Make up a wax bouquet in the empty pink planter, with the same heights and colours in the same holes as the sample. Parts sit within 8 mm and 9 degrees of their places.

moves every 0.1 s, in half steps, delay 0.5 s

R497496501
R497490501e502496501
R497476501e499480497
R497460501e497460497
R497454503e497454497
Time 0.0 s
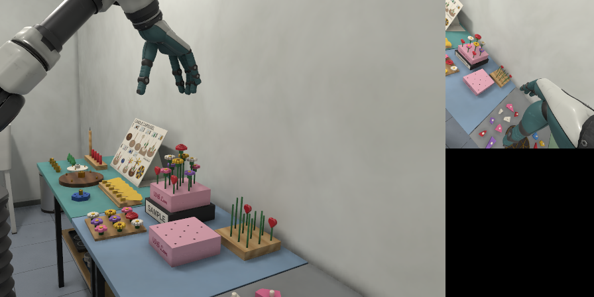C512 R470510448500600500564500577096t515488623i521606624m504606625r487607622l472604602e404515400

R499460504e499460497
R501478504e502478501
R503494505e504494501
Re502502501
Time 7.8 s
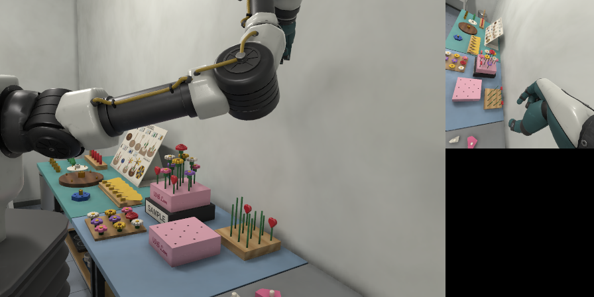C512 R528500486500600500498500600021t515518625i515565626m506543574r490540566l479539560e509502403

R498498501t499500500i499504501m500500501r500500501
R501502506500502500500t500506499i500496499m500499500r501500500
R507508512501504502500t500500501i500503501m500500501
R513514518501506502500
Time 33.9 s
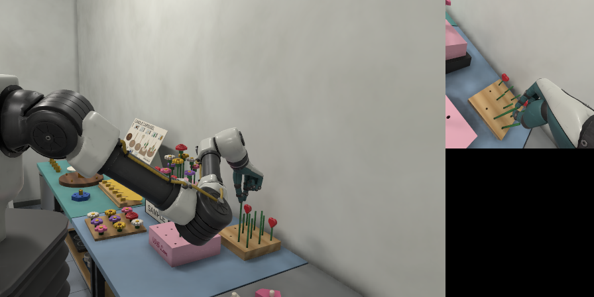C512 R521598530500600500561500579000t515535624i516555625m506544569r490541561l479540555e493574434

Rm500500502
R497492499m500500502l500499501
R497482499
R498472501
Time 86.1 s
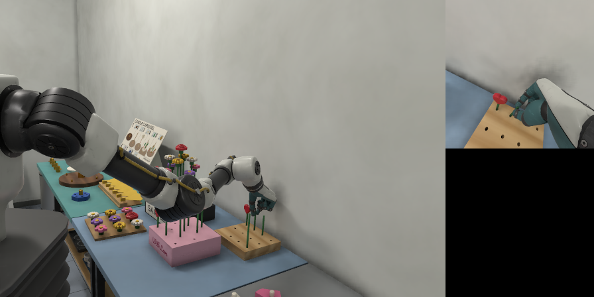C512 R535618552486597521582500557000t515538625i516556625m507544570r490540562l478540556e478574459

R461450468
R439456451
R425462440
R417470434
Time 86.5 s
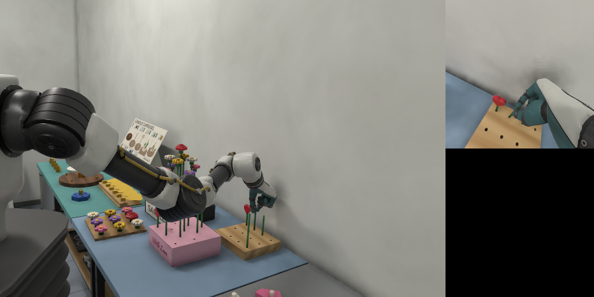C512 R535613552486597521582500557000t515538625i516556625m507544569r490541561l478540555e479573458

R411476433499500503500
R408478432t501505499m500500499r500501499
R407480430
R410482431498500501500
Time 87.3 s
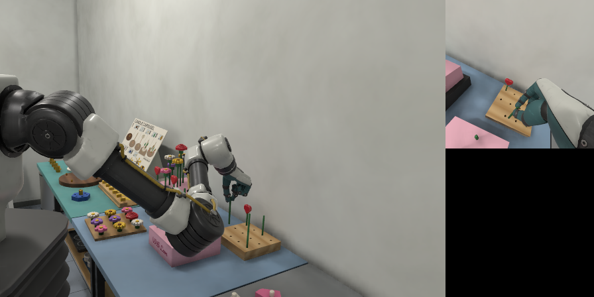C512 R507599530486597522583499556000t515539625i516556625m507544568r490541561l478540555e491579426

R474526485
R491522496
R497512499
hold
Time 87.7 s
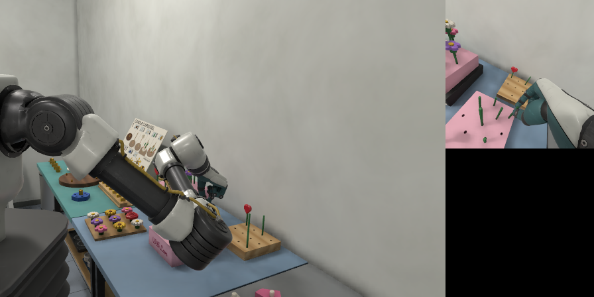C512 R491597517486597522583499556000t515539625i516556626m507544568r490541561l478540555e493579418

hold
R497496502
hold
hold
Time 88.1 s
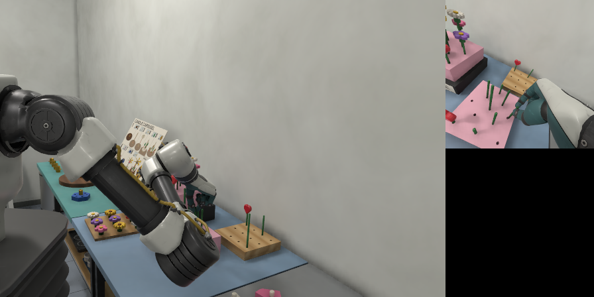C512 R485602513486597521583500556000t515539625i516556626m507544568r490541561l478540555e487585414

hold
hold
R497498502
hold
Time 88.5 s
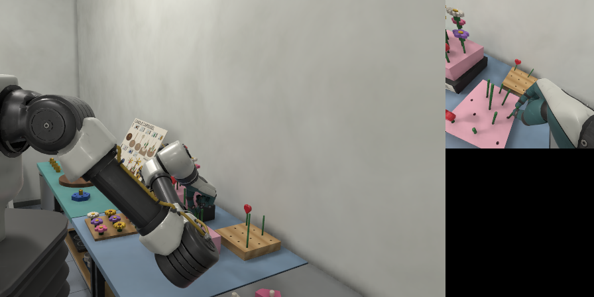C512 R485603513485597521583500556000t515539625i516556626m507544568r490541561l478540555e487585414

hold
hold
R498502501
R498506504
hold
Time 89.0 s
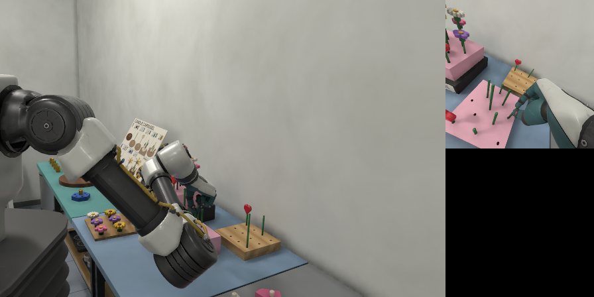C512 R485603513485597521583500556000t515539625i516556626m507544568r490541561l478540555e486586414

hold
hold
R497504499
R497510499
R497516499
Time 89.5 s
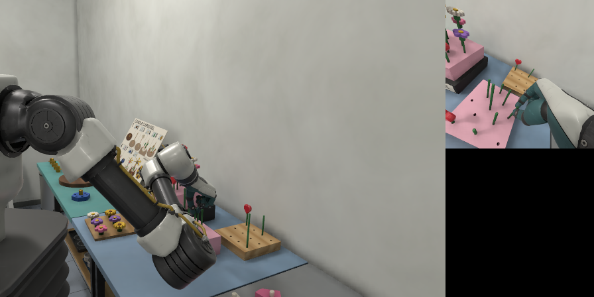C512 R485604513485597521583500556000t515539625i516556626m507544568r490541561l478540555e485587415

R497518499
R499520498
R499522498
R497520499
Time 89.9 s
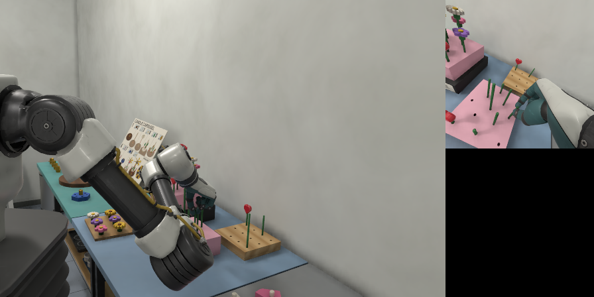C512 R485605514485597521583500556000t515539625i516556626m507544568r490541561l478540555e484588414

R497514499
R498508501
hold
hold
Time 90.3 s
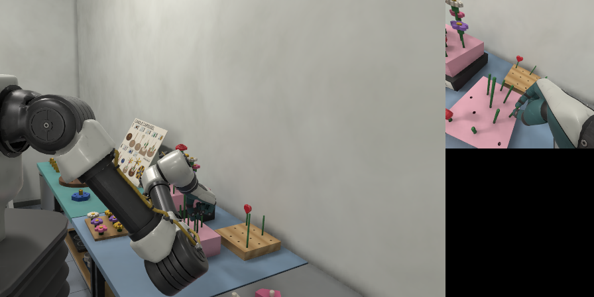C512 R485609513485597521583500556000t515539625i516556626m507544568r490541561l478540555e482589413

R497498499
Rt500503499i501497499
R497496499t500501500i500499500
R498492501t500499500i500501500
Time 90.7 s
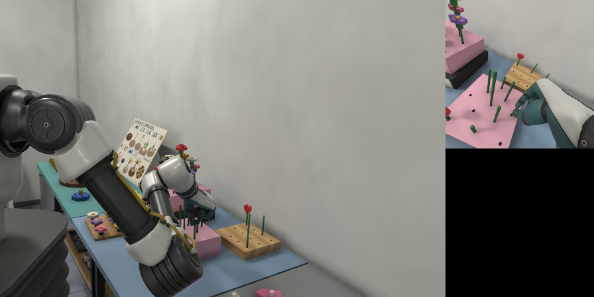C512 R485613513485597521583500556000t515539625i516556626m507544568r490541561l478540555e480591412

R498482501t500497500i499503500
R498470501t500500499i500500499
R507462507t500498500i500502500
R521460515t500488500i499512500m500500502r500500502l500500502
R546466525i499511500m500499503r500499503
R570474534m500500505r500498503
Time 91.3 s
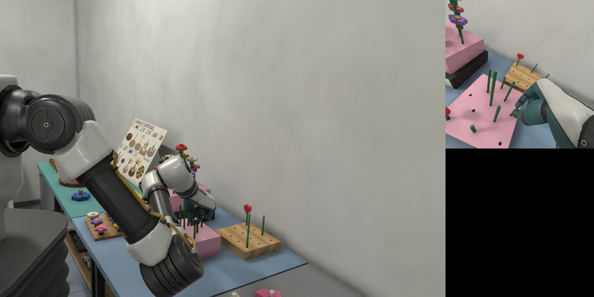C512 R485612513486597521583500556000t515538625i516557626m507544568r490541561l478540555e481590412

R586482536m500499503r500499503l500500501
R592486539m500500502l500500501
R591490547502502499500m499501502
R584494559r500500501
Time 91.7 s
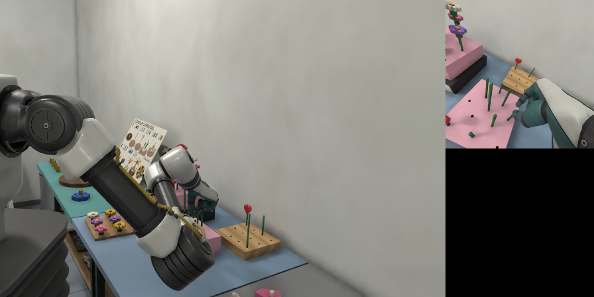C512 R488605515486597521583500556003t515534625i516561625m507544568r490541561l478540556e487585414

R562496574l501499501
R544498586l501499502
R530498597l501499501
R520500601
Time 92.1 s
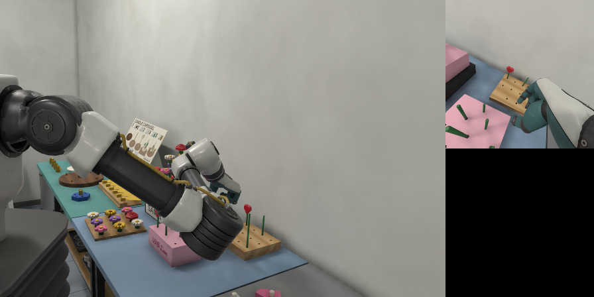C512 R508602524485597521583500556015t515525625i515568625m507543573r490540565l478540558e498571421

R517500593
R519502580
R516502556
R511504533
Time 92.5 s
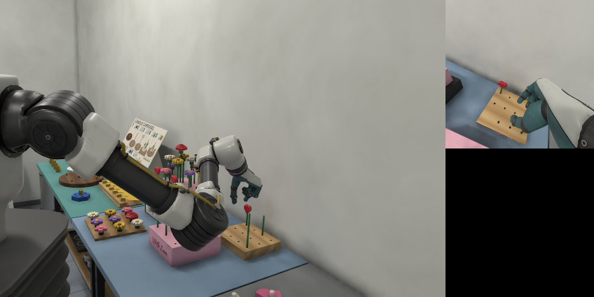C512 R521601538485596522583501556016t515525625i515569625m506544574r490540566l479540559e489577437

R504502514
hold
hold
hold
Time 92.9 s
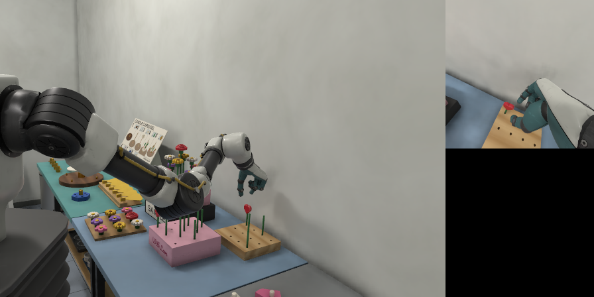C512 R527602557485596521583501555016t515525625i515569625m506544574r490540566l479539559e476572463

hold
hold
R497496495
hold
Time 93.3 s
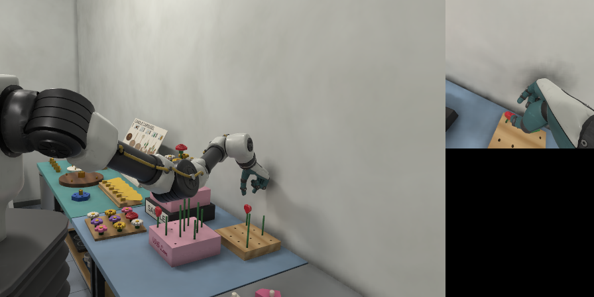C512 R529603562486597522583500555016t515525625i515569625m506544574r490540566l479539559e473567469

hold
hold
R498504497
R498518497500498500500
R498536497
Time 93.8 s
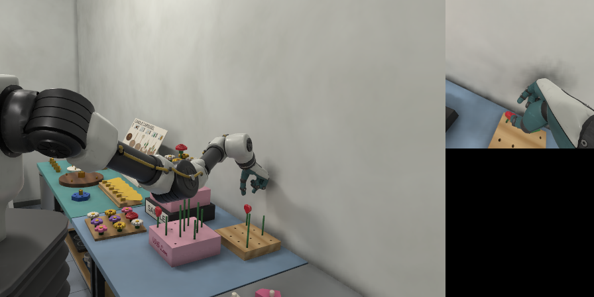C512 R528603562486597522583500555016t515525625i515569625m506544574r490540566l479539559e473567468

R498546497500498500500
R495544496
R496536498t500506499i500496500
R498526497
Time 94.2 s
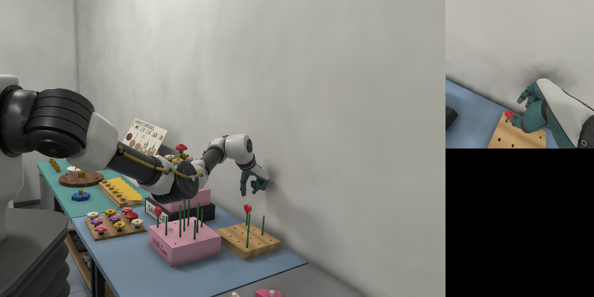C512 R529605562486597522583500556016t515525625i515569625m506544574r490540566l479539559e473568468

R498518497t500506500i500496500
Ri500496500
Rt500503500i500496500
Rt500504500i500495500
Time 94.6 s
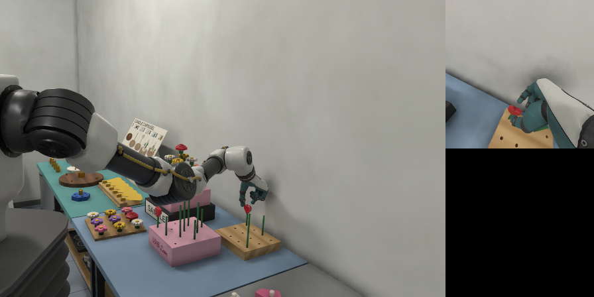C512 R528614562485597521582500557016t515525625i515569625m506544574r490540566l479539559e472569468

Rt500505500i500495500
R498496497i501495500
hold
Rt500504498i500496498m500500499r500500499
